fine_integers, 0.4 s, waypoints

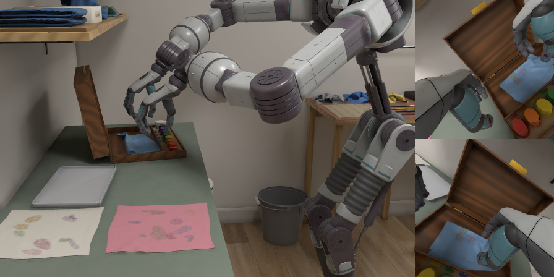R 777 -182 125, -1 0 -100, 100 7 -1, 40, tips 21 28 153, 30 88 155, 5 88 154. L 721 30 120, 0 0 -100, -100 0 0, 44, tips 22 -26 153, 30 -91 154, 6 -91 154. Base. Camera 712 1601 553, -10 -95 -29, -99 11 0
77725,-18230,12474,-21354,-22874,121,3979,2110,2818,15323,3000,8831,15464,548,8844,15448,72097,3007,11963,-22202,22218,-21,4448,2166,-2577,15295,3019,-9055,15449,573,-9074,15441,0,0,0

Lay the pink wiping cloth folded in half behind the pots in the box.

71308,-5209,11764,-21665,-22675,130,4061,2111,2718,15323,2997,8773,15463,552,8784,15444,67705,15306,11161,-21886,22529,-4,4480,2166,-2676,15295,3015,-9061,15447,576,-9082,15436,-2,0,0
